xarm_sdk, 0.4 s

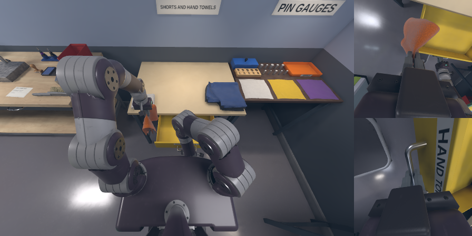R 274 -71 700, 35 1 -94, 94 0 35, 12. L 414 184 998, 1 -1 -100, 1 -100 1, 8. Base. Head 0 58. Camera 12 4 1592, 53 0 -85, 0 -100 0
right.set_servo_cartesian([273.7, -71.0, 700.5, 159.5, -0.8, 90.3])
right.set_gripper_position(106)
left.set_servo_cartesian([413.9, 183.9, 998.2, 179.5, -0.8, 0.4])
left.set_gripper_position(75)
base.move(0.0, 0.0, 0.0)
head.move(-0.1, 57.9)

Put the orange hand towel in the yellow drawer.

right.set_servo_cartesian([257.6, -78.9, 695.0, 160.9, 0.3, 90.7])
right.set_gripper_position(0)
left.set_servo_cartesian([413.7, 182.8, 998.7, 179.4, -0.8, 0.5])
left.set_gripper_position(39)
base.move(0.1, 0.0, 0.0)
